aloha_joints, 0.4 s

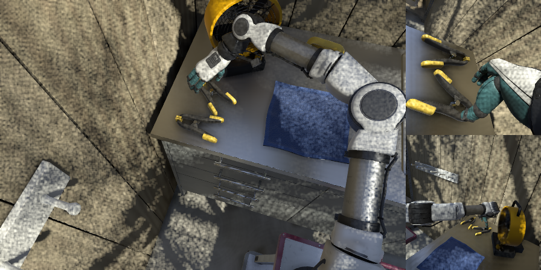R joints -87 -65 -106 72 -25 65 -90, 714 -628 68, 19 -16 -97, 65 76 0, 70, tips 15 4 125, 21 90 126, 4 90 125, -12 90 122. Camera 528 -80 810, 17 -43 -89, -95 -31 -3
[-1.519, -1.140, -1.851, 1.257, -0.444, 1.128, -1.578, 0.73, 0.015, 0.004, 0.125, 0.021, 0.090, 0.126, 0.004, 0.090, 0.125, -0.012, 0.090, 0.122]

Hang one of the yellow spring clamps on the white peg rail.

[-1.492, -1.193, -1.857, 1.277, -0.472, 1.129, -1.639, 0.73, 0.015, 0.004, 0.125, 0.021, 0.090, 0.125, 0.004, 0.090, 0.125, -0.012, 0.091, 0.122]
